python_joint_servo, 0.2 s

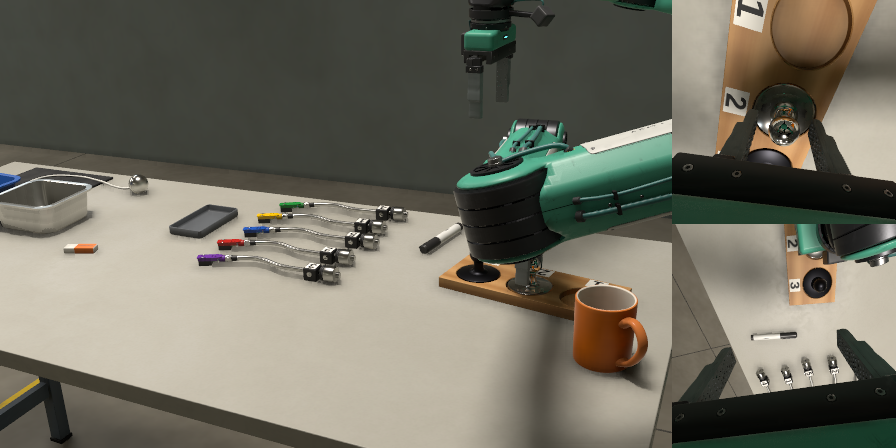R joints 100 17 -87 86 99 -96 69, 606 -14 286, 0 0 -100, 0 100 0, 110. L joints 74 31 -91 111 73 -86 80, 499 82 46, 2 0 -100, 0 100 0, 55. Torso joints 643. Camera 141 1229 594, 49 -79 -36, -86 -51 -5
right.servo_j([1.748, 0.302, -1.523, 1.494, 1.730, -1.683, 1.205])
right.gripper.move(0.110)
left.servo_j([1.289, 0.549, -1.584, 1.934, 1.267, -1.505, 1.397])
left.gripper.move(0.055)
torso.move(0.643)

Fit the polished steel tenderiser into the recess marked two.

left.servo_j([1.288, 0.551, -1.583, 1.936, 1.266, -1.503, 1.397])
left.gripper.move(0.064)
